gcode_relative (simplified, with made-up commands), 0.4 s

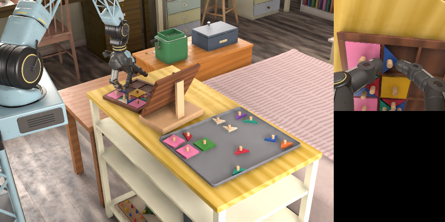R 530 402 45, 0 0 -100, 89 45 0, 20, tips 0 -23 175, 30 126 156, 0 21 178, -30 126 156. Base. Camera -34 -1352 983, 35 79 -51, 90 -43 -4

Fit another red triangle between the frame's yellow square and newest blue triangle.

G91 G1 X8.7 Y-5.2 Z28.1 A0.0 B0.0 C0.0 S20.6
